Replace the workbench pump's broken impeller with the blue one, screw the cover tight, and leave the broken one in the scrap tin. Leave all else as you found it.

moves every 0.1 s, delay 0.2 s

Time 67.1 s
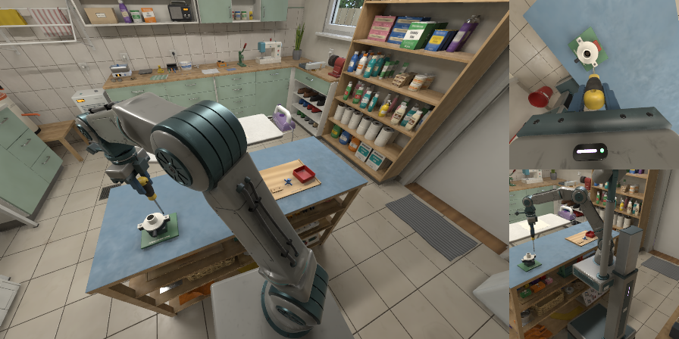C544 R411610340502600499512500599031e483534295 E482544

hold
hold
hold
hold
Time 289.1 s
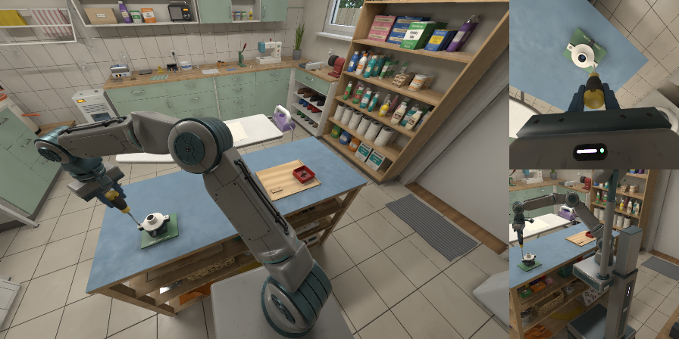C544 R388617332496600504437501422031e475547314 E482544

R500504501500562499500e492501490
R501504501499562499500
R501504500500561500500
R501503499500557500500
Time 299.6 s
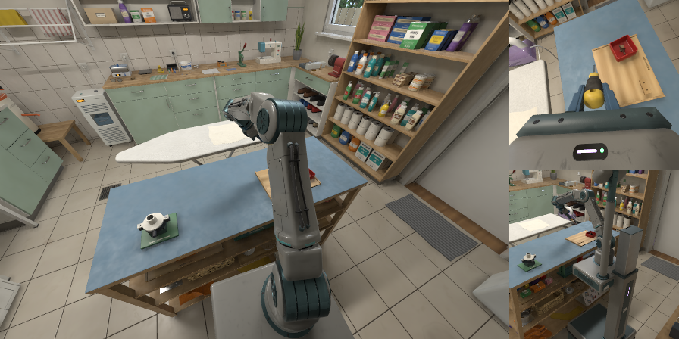C544 R520623428561575525525512404031e519548339 E482544

R531529496495494495500
R522528497497496497500
R513526498499497498500e506508509
R505523499
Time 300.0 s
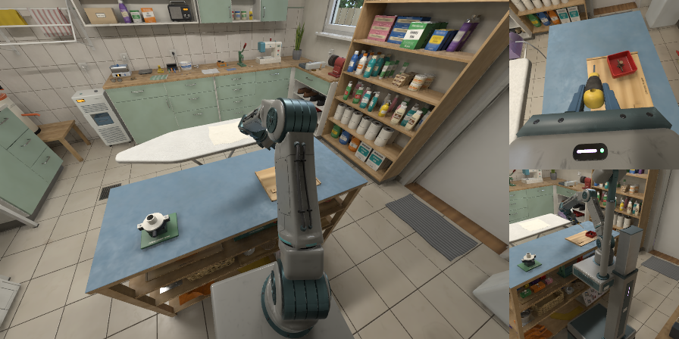C544 R536636426565571526536502407031e523549340 E482544

R502519500
R500513500
R499508500
hold
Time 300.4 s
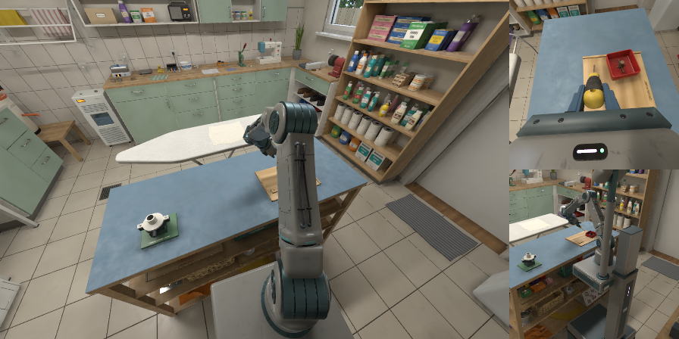C544 R538646426565571527538501407031e524553344 E482544

hold
hold
R500501500500500500505
R499503499
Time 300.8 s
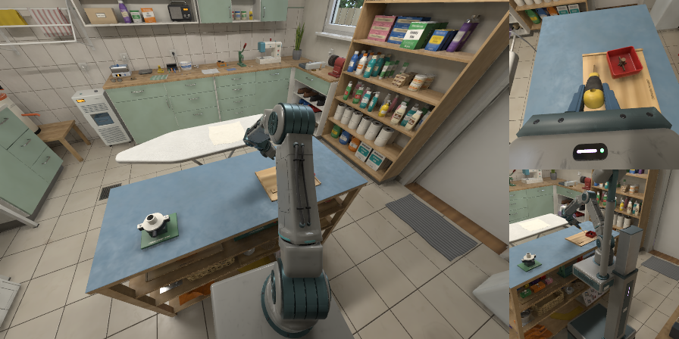C544 R538647426565571527538501407031e523553344 E482544

R496507498
R493512497499500500500
R491517496499500501505
R490521496
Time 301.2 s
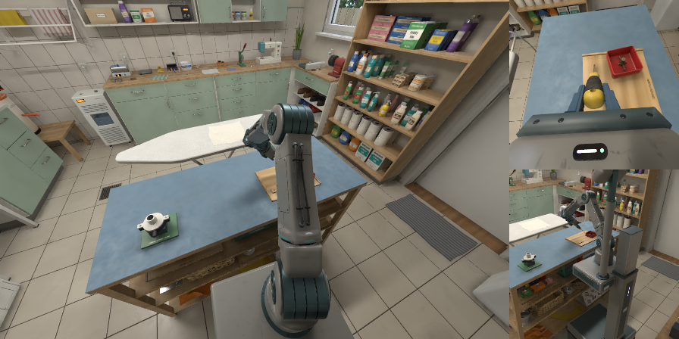C544 R537648426566570528538501407032e522555345 E482544

R490521496499500501505
R489522495
R490524496
R491524496
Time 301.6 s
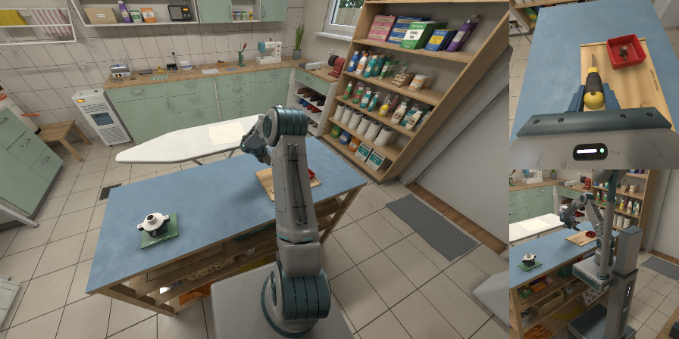C544 R532657424566570527538500407032e519559348 E482544

R493521497
R494519498
R497515499
R498512499
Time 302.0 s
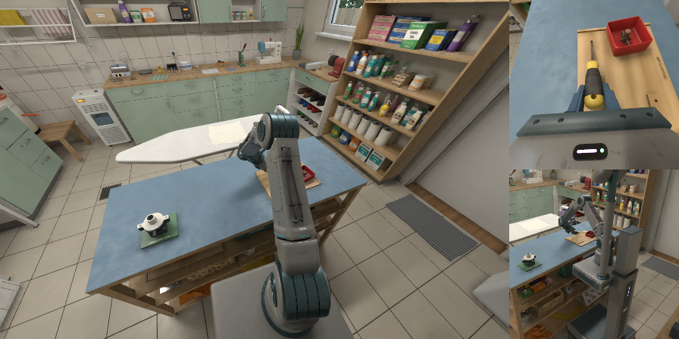C544 R529666423566570527538500407032e516564351 E482544

R499508499500500501500
R499506499
R499504499
hold
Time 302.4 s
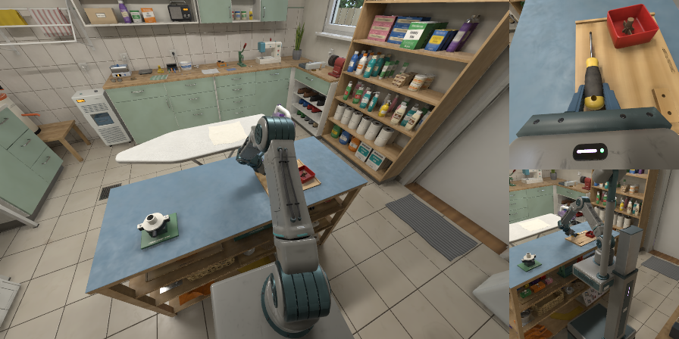C544 R528671422566570527538500407032e515566353 E482544

hold
hold
R500501500500500501519
hold
R500500500
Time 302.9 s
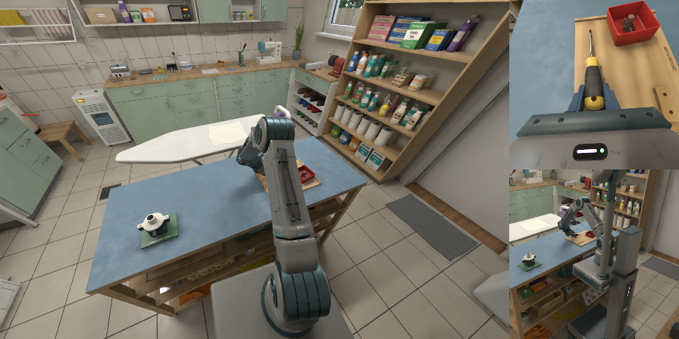C544 R528672422566570527538500407031e515566353 E482544

hold
R500498500
R500494500e504498499
R500488500e505494497
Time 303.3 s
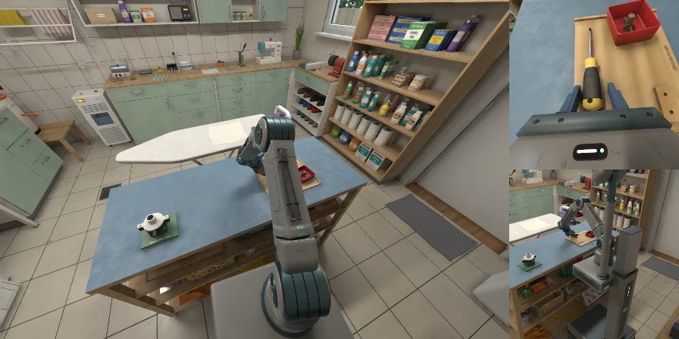C544 R528672422565571527538501407050e515566352 E482544

R501480499
R500472496
R500467491
R500462485
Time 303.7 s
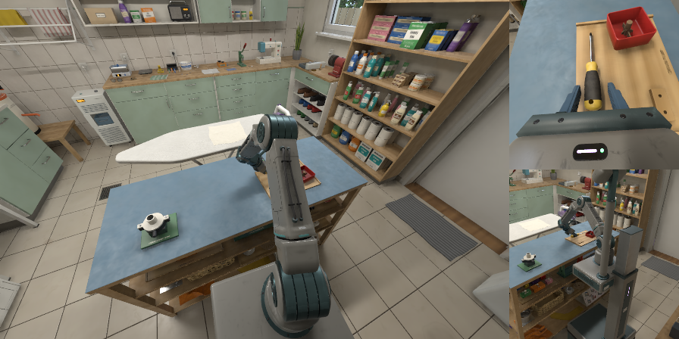C544 R528665422565571527538501408050e517561349 E482544

R501459479
R501460476
R501464477
R501472481
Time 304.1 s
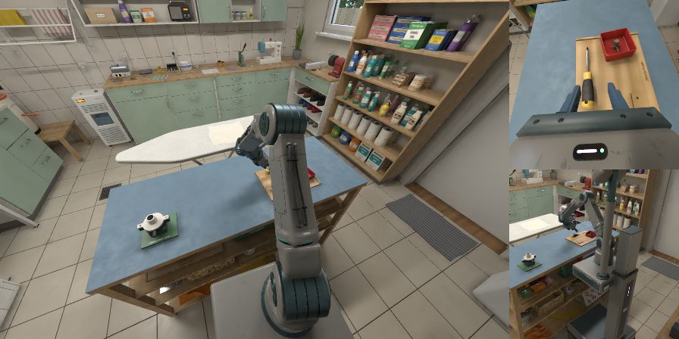C544 R528649415565571528538501408050e519547338 E482544

R501482487
R501491493
R500496498
hold
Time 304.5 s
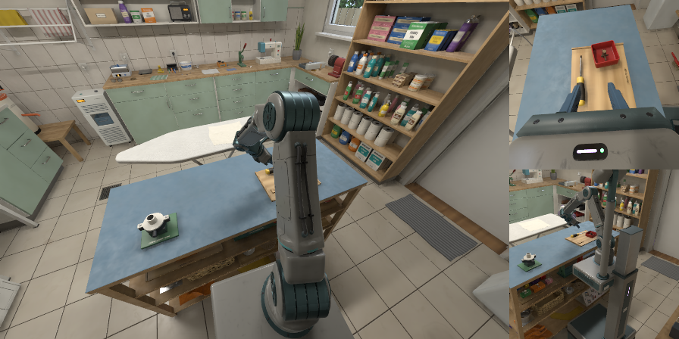C544 R528638407565571527538501408050e520541331 E482544

hold
hold
hold
hold
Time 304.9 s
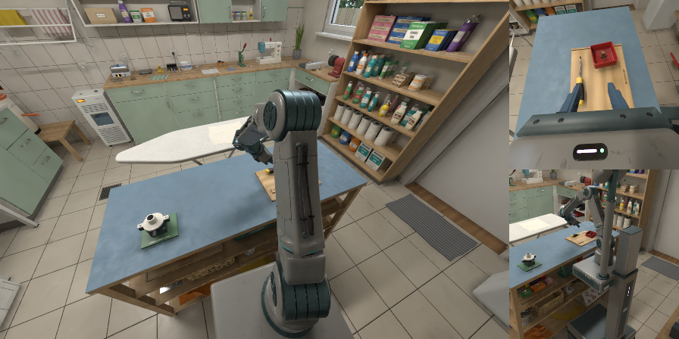C544 R528638407565571527538501407050e520541331 E482544

hold
hold
hold
hold
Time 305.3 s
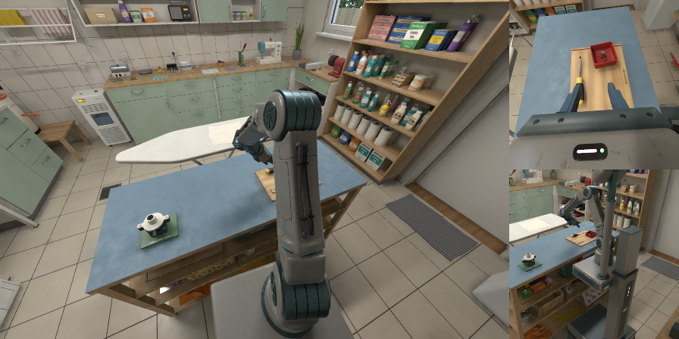C544 R528638407565571527538501407050e520541331 E482544

hold
hold
hold
hold
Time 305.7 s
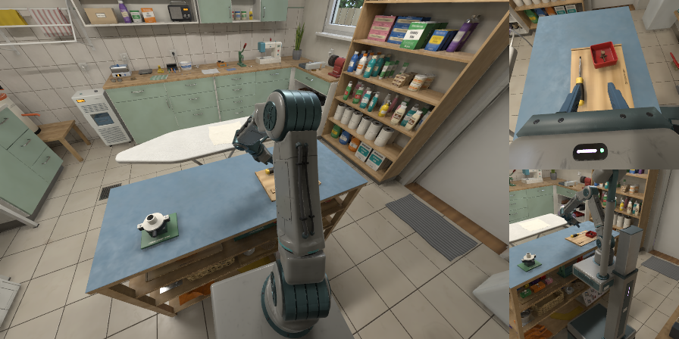C544 R528638407565571527538501407050e520541331 E482544

done
